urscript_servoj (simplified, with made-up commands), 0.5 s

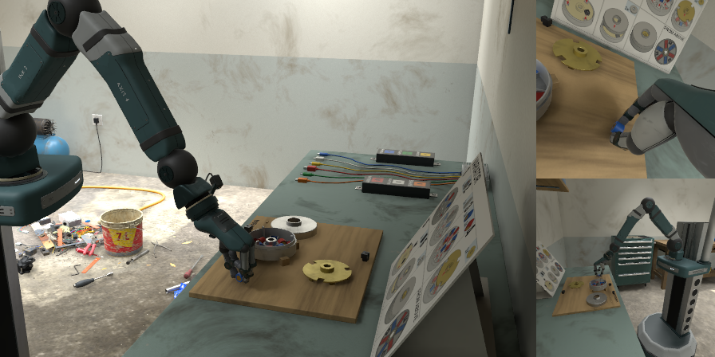R joints 20 35 113 -5 17, 599 -170 856, 8 16 -98, 83 -55 -2, 5, tips 15 32 124, 16 60 125, 7 44 67. Torso joints 601. Base. Camera 773 -1189 1382, -11 95 -31, 99 12 0
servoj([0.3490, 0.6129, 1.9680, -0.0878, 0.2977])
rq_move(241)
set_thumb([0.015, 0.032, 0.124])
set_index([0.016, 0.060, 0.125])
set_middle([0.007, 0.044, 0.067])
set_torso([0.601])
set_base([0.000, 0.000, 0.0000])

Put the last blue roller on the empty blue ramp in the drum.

servoj([0.3722, 0.6044, 1.9715, -0.0121, 0.8481])
rq_move(255)
set_thumb([0.016, 0.037, 0.123])
set_index([0.016, 0.055, 0.124])
set_base([0.000, 0.000, 0.0004])
